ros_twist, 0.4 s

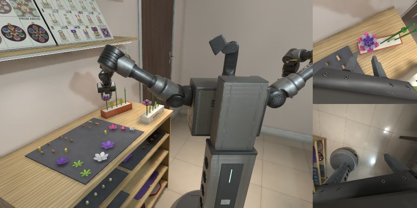R 361 -521 183, 0 0 -100, 0 -100 0, 110. L 347 699 172, 45 17 -88, 35 -94 0, 42. Base. Camera -931 370 654, 92 -1 -38, -1 -100 1

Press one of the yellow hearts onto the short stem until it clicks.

right_twist: {linear: {x: 0.000, y: 0.000, z: 0.000}, angular: {x: 0.00, y: 0.00, z: 0.00}}
right_gripper: {position: 0.110}
left_twist: {linear: {x: -0.200, y: -0.027, z: -0.109}, angular: {x: -0.01, y: 0.02, z: 0.46}}
left_gripper: {position: 0.037}
cmd_vel: {linear: {x: 0.000, y: 0.000}, angular: {z: 0.000}}
